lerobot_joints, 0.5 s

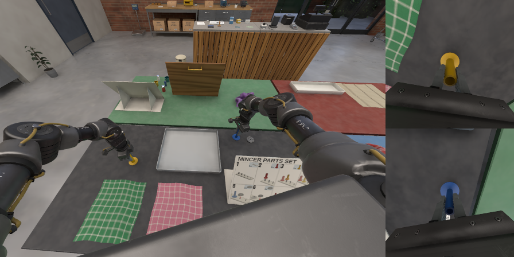R joints 72 30 -124 37 -49 22 20, 593 -475 61, 0 0 -100, 100 0 0, 17. L joints 77 19 -125 62 -50 6 49, 582 266 62, 0 0 -100, 100 0 0, 23. Torso joints 906. Base. Head -14 50. Camera 125 -19 797, 62 -16 -77, -25 -97 0
{"right_j1.pos": 72.4, "right_j2.pos": 30.2, "right_j3.pos": -124.5, "right_j4.pos": 37.3, "right_j5.pos": -48.9, "right_j6.pos": 21.7, "right_j7.pos": 20.0, "right_grip.pos": 15, "left_j1.pos": 77.4, "left_j2.pos": 19.2, "left_j3.pos": -125.2, "left_j4.pos": 61.8, "left_j5.pos": -49.7, "left_j6.pos": 6.3, "left_j7.pos": 48.8, "left_grip.pos": 21, "t1.pos": 905.7, "forward.pos": 0.0, "left.pos": 0.0, "turn_left.pos": 0.0, "pan.pos": -14.3, "tilt.pos": 50.4}

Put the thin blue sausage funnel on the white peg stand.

{"right_j1.pos": 84.1, "right_j2.pos": 41.0, "right_j3.pos": -120.0, "right_j4.pos": 67.7, "right_j5.pos": -56.8, "right_j6.pos": 8.1, "right_j7.pos": 30.1, "right_grip.pos": 9, "left_j1.pos": 84.5, "left_j2.pos": 20.4, "left_j3.pos": -123.1, "left_j4.pos": 80.5, "left_j5.pos": -54.8, "left_j6.pos": 0.1, "left_j7.pos": 56.2, "left_grip.pos": 14, "t1.pos": 905.1, "forward.pos": 0.1, "left.pos": 0.0, "turn_left.pos": 0.0, "pan.pos": -14.3, "tilt.pos": 50.5}
